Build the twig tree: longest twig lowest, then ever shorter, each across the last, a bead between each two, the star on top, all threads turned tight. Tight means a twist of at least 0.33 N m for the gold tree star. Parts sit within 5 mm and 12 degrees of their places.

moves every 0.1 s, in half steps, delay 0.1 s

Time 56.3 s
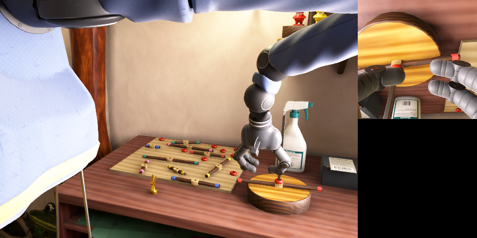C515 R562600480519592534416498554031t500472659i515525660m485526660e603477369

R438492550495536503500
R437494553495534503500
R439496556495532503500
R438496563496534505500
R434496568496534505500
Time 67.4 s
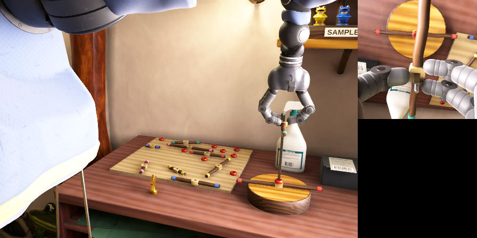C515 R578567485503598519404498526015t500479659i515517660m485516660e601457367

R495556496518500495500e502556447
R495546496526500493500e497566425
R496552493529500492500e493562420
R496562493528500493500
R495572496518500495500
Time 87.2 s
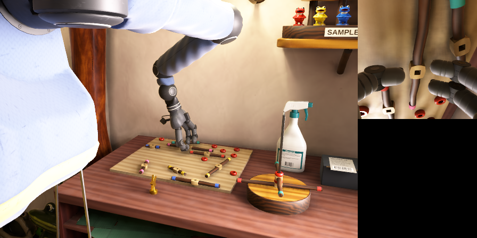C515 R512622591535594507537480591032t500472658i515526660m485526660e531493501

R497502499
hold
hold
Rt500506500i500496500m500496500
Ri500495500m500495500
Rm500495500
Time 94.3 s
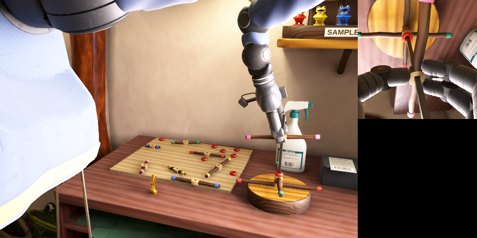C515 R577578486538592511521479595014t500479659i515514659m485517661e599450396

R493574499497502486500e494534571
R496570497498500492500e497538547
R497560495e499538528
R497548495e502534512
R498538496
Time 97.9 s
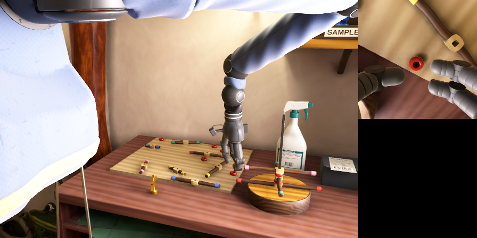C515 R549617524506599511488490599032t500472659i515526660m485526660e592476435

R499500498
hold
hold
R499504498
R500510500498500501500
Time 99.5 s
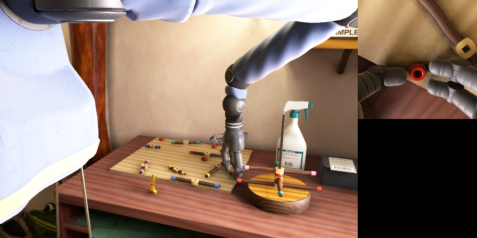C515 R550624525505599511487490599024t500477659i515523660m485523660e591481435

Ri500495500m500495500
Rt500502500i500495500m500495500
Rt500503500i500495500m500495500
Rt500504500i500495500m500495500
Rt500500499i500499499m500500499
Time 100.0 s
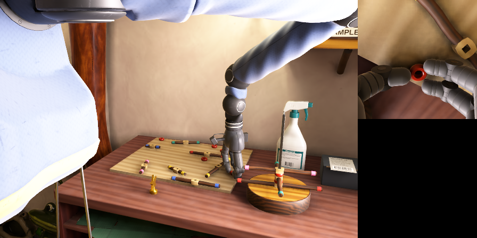C515 R550624525505599511487490599014t500480659i515517661m485517660e591481435

Rt500500498i500499498m500499498
R497494499
R497484499t500501499i500499499m500499500
R499470498500498500500
R498458496500496500500e505478493
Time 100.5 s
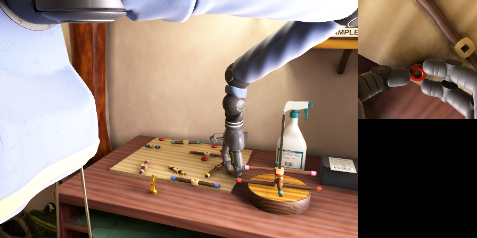C515 R550622525505599511487490599014t500480658i515516660m485516659e592481435

R500444496500492500500
R502430495500488500500m500498499
R504416491499482498500i500498500e509454473
R507404487499474498500e509444466
R509398482500468500500e512442453
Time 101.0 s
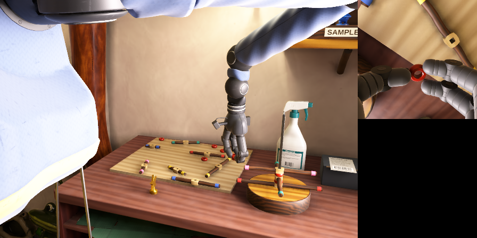C515 R551606523504599512477489597014t500480658i515516660m485516660e594471429

R511400481498466501500
R514410479498464501500i500499499
R514416479498464501500
R515420477500464500500e507462452
R516426474499464498500
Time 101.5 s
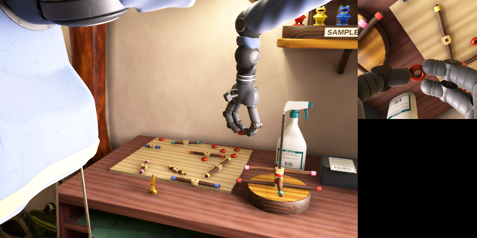C515 R555581518500599513447489584014t500480658i515516660m485516660e597457415

R518430473497464499500
R519434472498464501500
R520438469498464501500
R523440466497464499500e503476453
R525442462497464499500
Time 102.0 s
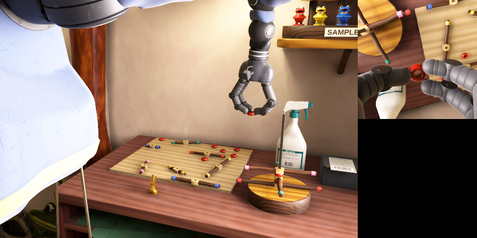C515 R560562510496599512421489561014t500480658i515516660m485516660e598449401

R531446455498464501500
R538454447498468501500
R545464439500474500500
R543478440499480498500e505510435
R535490446497490499500e503512449
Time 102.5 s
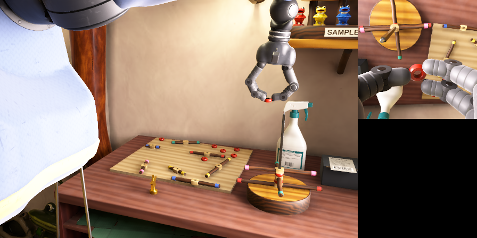C515 R570549496492599510406489533014t500480658i515516660m485516660e600447383

R526496459497496499500e502512461
R516498474e501510472
R508498485e501506484
hold
hold
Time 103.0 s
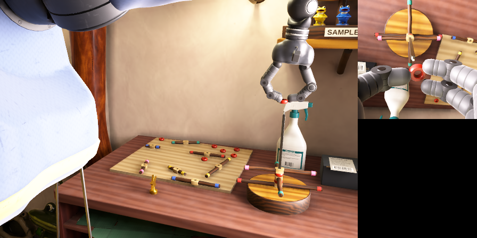C515 R578549486492599509405490528014t500480658i515516660m485516660e600449373

hold
R497502495499500503500
R500506491498500505500
R500516491496500506500
R498526492498500505500
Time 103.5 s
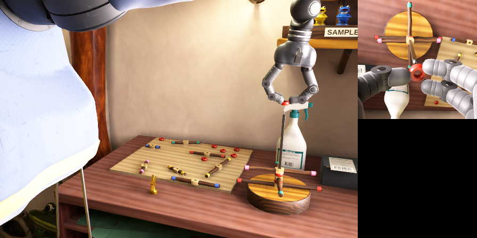C515 R578550485489599508405488528014t500480658i515516660m485516660e600450372

R496526497499500503500
R496520497
R496516500
R497514499
R497506499
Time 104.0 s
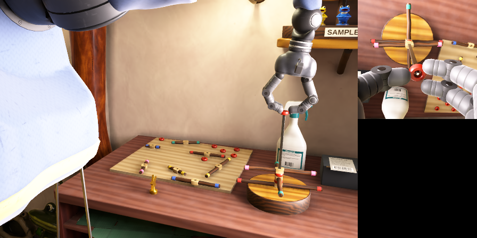C515 R578557485487599507405486528014t500480658i515516660m485516660e601453373

hold
hold
R497506499
R497520499
R496536497504500498500e503514492
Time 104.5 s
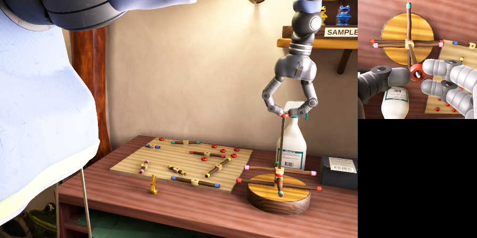C515 R578559485487599507405486528014t500480658i515516660m485516660e601453373

R496546497510500497500
R495548496518502495500
R495548494526502493500
R495546494531502491500e499570406
R495542494533502490500m500498499
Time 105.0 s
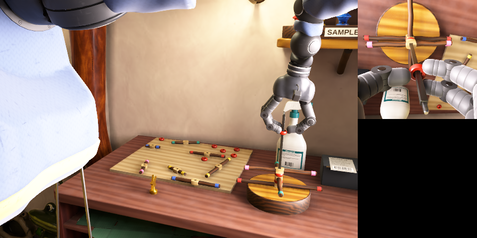C515 R578573485492597522405486527013t500480658i515516660m485516660e602461365

R495550496533502490500i500499500
R495560496532502492500
R495566496522502495500t500501500
R496566497t500502500
R496558500i500499500
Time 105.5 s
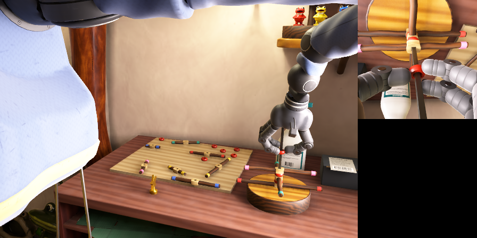C515 R578589484499590544404486525012t500480658i515515660m485515659e600475347

R496546500
R496530497
R496518497
R496508497
R497502499
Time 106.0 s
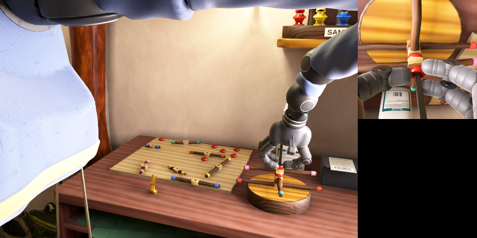C515 R578599484499590544404486525012t500480659i515514660m485515659e600478349

hold
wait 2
R497498499t500501500
Rt500499500i500501500m500501500
Rt500497500i500502500m500502500
Rt500496500i500504500m500504500
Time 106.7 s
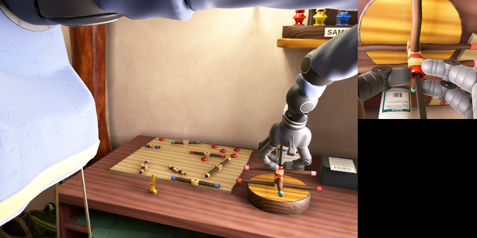C515 R578600484499590544404486525012t500480659i515514660m485515659e600478349

Rt500495500i500505500m500505500
R495492494t500494500i500510500m500509500
R488488486
R480482479501504497500m500505501
R468476476501506497500t500499500
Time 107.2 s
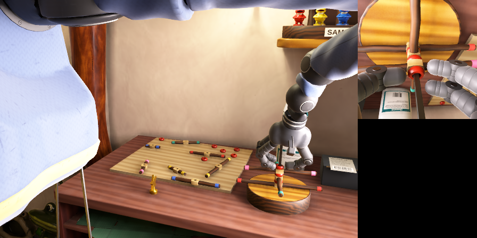C515 R577599483499590544404486525028t500473658i515523660m485523659e600478347

R452472484498512496500m500501501
R440474502496520493500m500501500
R434484529494524492500e517498590
R433492553492526493500e523512632
R436500569491526496500e516526654
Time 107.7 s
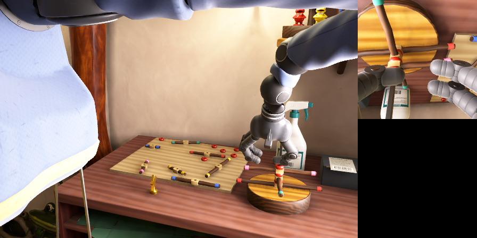C515 R565593482510590542408491539031t500472658i515526660m485526660e601478354

R443504577492522497500e506540652
R445508582493518499500e495538651
R450514586491514500500e489528650
R456518590491510500500e481516642
R458526589e474516624
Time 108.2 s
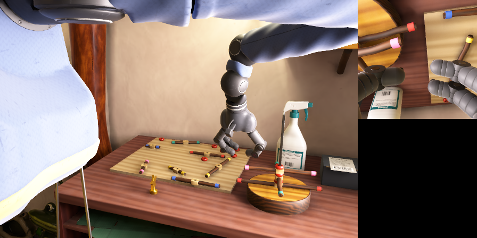C515 R550596503518593532418496557031t500472658i515526660m485526660e602486397

R460530588496500500500e471518609
R465536585496498500500e468520600
R469540579497496499500
R472546568499496498500
R480546553499496498500
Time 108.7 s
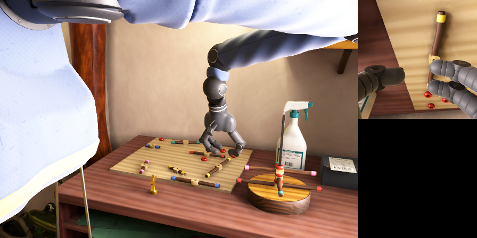C515 R540606528518595527418499558031t500472658i515526660m485526660e594490429

R488540538500496500500
R494534519502496499500
R497524508
R499512503
hold
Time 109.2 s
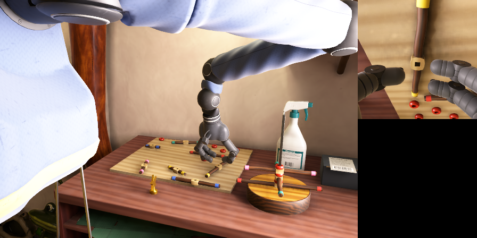C515 R538617538518595527417500555031t500472658i515526660m485526660e589497438

hold
hold
R497504499
R499510498500502500500
R499516498
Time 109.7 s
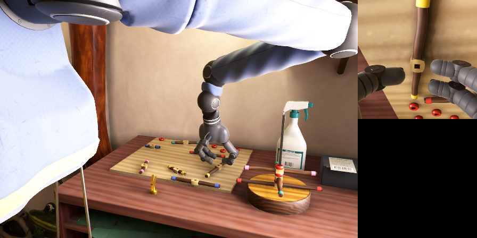C515 R538619538518594527417500555031t500472658i515526660m485526660e589498438

R497516499
R497514499e500506500
R497508499
R498502501
hold
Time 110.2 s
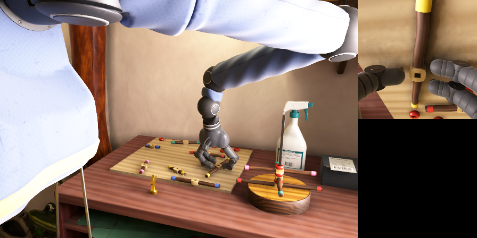C515 R538623538518595527417500556031t500472658i515526660m485526660e588500439

R497496499
hold
Rt500505500i500496500m500496500
Ri500495500m500495500
Rt500505500i500495500m500495500
Rt500503500i500495500m500495500
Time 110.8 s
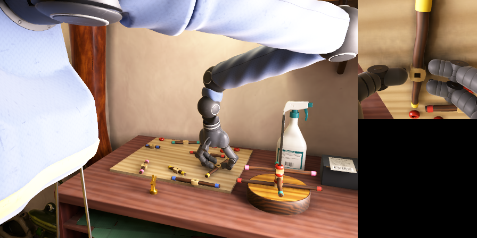C515 R538623538518594527417500556024t500476658i515522660m485522660e588500438

Rt500502500i500495500m500495500
Rt500503500i500495500m500495500
Rt500503500i500495500m500495500
Rt500504500i500495500m500495500
Rt500500499i500499499m500499499
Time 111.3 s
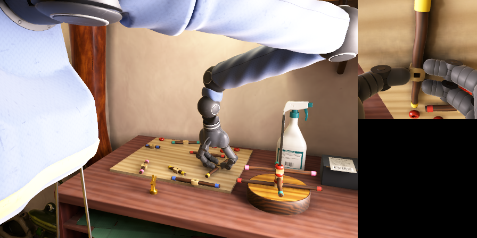C515 R538623538518594527417500556015t500479659i515517661m485517661e588500438

Rt500502498i500498498m500498498
hold
R497488499t500504499i500497499m500497499
R497478499t500504499
R499462498
R500448496500498500500i500496498
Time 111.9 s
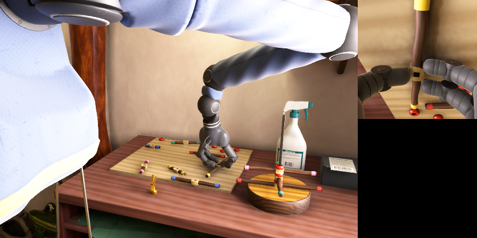C515 R538621538518594527417500556015t500480659i515517660m485516660e588499438

R503434492
R506422486498496501500e514454479
R509408482498494501500
R515400477500492500500
R518398470500490500500
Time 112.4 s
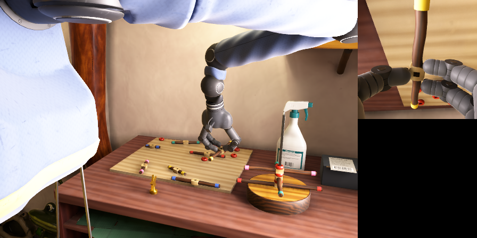C515 R540602535517595528415500553015t500480659i515517661m485516660e592488433

R524398463499490498500e524446442
R526402459497490499500
R527406457498488501500
R533410450498488501500
R538414442499488498500e518462412
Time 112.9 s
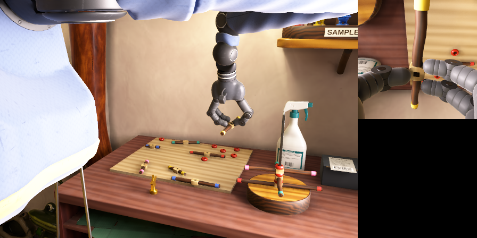C515 R547575525514594530410499544015t500480659i515517661m485516660e598475415

R540420439499488498500
R542426433498488501500
R547434429498488501500
R549442425497490499500
R549458425497492499500
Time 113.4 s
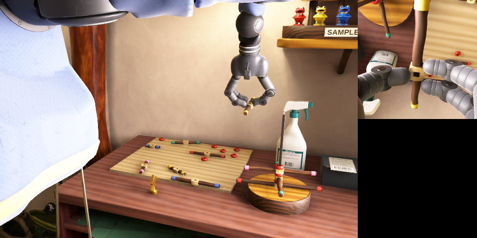C515 R559555507511594531406500533015t500480659i515517661m485516660e603468388

R548472428500494500500e497504394
R540486439
R531492450
R520498465497498499500
R511500478
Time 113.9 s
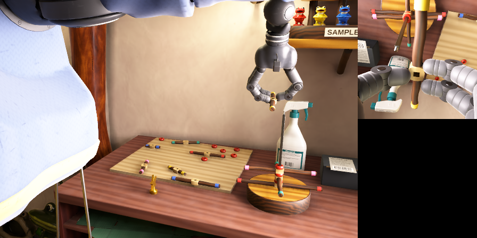C515 R571548489509594532404499529015t500480659i515517661m485516660e602469363

R503498489
hold
R497496499
hold
hold
R501498497499502498500
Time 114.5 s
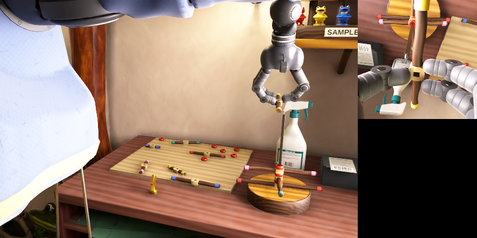C515 R573549486509595531404500528015t500480659i515517661m485516660e602470359

R505500497497502495500
R511502495495502491500
R514506493493502490500e502488508
R512512494495502491500e500486504
R507516496497502495500e500494500
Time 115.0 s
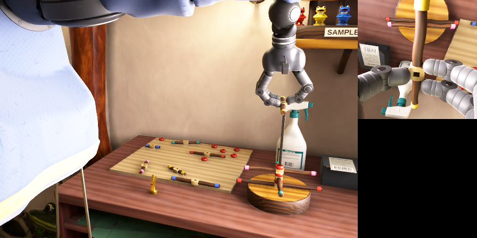C515 R577550485515595527405507530015t500480659i515517661m485516660e602468362

R501518497
R497516499499500498500
R496514497
R495510498
R496508500
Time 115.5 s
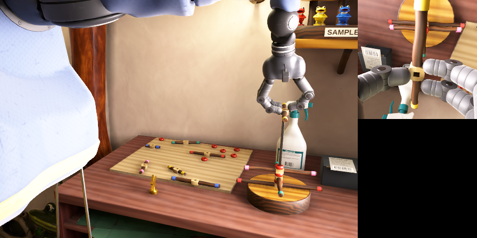C515 R578556485517595526405509530015t500480659i515517661m485516660e602468364

R497506499
R497502499
hold
hold
R496506497
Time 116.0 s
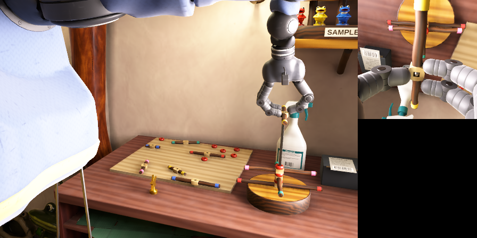C515 R578557485517595526405509530015t500480659i515517661m485516660e602468364

R496518497
R497532499
R497546499
R496562497
R495572498504500500500
